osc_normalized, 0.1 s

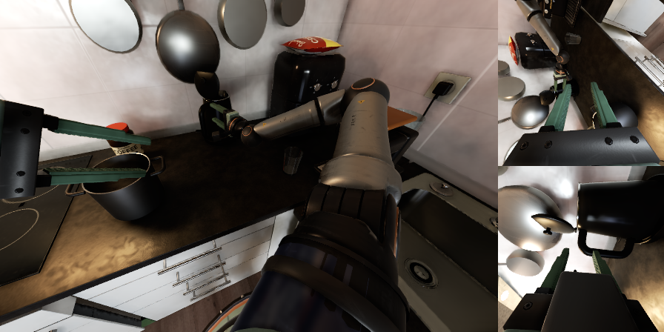R 556 -485 200, 96 -26 -3, -2 4 -100, 46. L 337 -126 323, 6 -78 -62, -18 60 -77, 38. Camera 89 -68 479, 43 -60 -67, -81 -59 0

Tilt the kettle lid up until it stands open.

done
